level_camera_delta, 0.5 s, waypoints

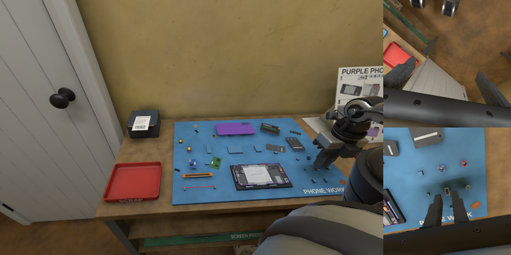R 426 429 337, 0 100 0, 100 0 6, 18. L -272 172 42, 0 100 0, -82 0 -57, 110. Base. Head -35 39. Camera 477, 0 64 77, 100 0 0

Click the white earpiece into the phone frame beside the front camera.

R502507501500500500500 L500500500 E501500
